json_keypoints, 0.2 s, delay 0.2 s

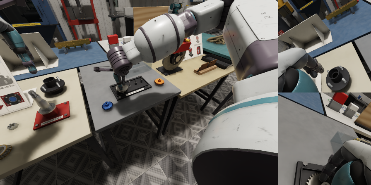R 668 -319 46, 3 1 -100, 78 -63 2, 23, tips 22 37 153, 31 80 154, 5 80 155. L 798 -5 262, 0 0 -100, -100 0 0, 119, tips 22 14 152, 30 -130 154, 6 -130 154. Base. Camera 235 -58 444, 52 -51 -68, -70 -72 0
{"right": {"points": [664.0, -320.0, 166.4, 650.9, -305.3, 46.1, 684.3, -332.1, 46.9], "thumb": [21.5, 36.9, 153.0], "index": [30.7, 79.7, 154.3], "middle": [5.3, 80.4, 154.6]}, "left": {"points": [797.8, -4.6, 381.9, 728.3, -4.6, 261.9, 867.3, -4.6, 261.9], "thumb": [21.5, 13.6, 151.9], "index": [29.9, -129.6, 153.6], "middle": [5.8, -130.2, 154.5]}, "base": [0.0, 0.0, 0.000]}

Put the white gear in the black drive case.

{"right": {"points": [661.0, -323.8, 187.1, 642.8, -305.0, 66.6, 687.1, -340.9, 67.8], "thumb": [21.5, 27.8, 153.0], "index": [29.7, 85.1, 154.4], "middle": [5.3, 85.7, 154.7]}, "base": [0.1, 0.0, 0.000]}
